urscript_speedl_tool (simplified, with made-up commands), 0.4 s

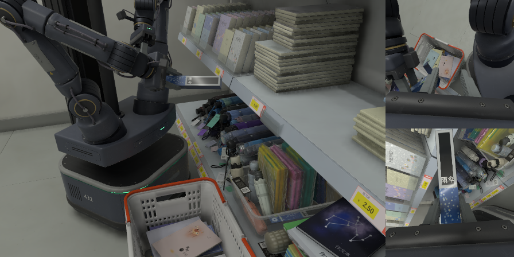R -68 337 1028, 62 53 57, -13 79 -60, 34. L -200 288 1099, -12 79 -60, -57 44 69, 42. Camera 829, -2 45 89, 100 5 0

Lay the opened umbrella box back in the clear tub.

right: speedl(in_tool([0.000, 0.000, 0.000, 0.00, 0.00, 0.00]), a=5)
right: rq_move(186)
left: speedl(in_tool([0.003, 0.018, -0.052, 0.00, 0.00, 0.00]), a=5)
left: rq_move(157)
